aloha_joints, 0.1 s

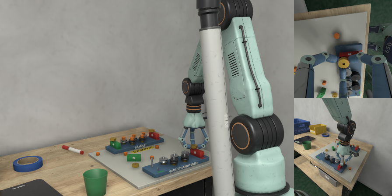R joints 12 5 133 3 35 -157, 312 -69 60, -1 0 -100, -80 60 1, 32, tips 0 -24 133, 20 12 132, -21 12 133. Torso joints 271. Base. Camera -599 803 509, 80 -57 -19, -58 -81 -2
[0.210, 0.082, 2.314, 0.051, 0.615, -2.742, 0.22, 0.000, -0.024, 0.133, 0.020, 0.012, 0.132, -0.021, 0.012, 0.133, 0.271, 0.000, 0.000, 0.000]

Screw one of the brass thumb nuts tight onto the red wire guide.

[0.216, 0.081, 2.315, 0.065, 0.614, -2.916, 0.15, 0.000, -0.018, 0.133, 0.016, 0.010, 0.132, -0.017, 0.010, 0.133, 0.271, 0.000, 0.000, 0.000]
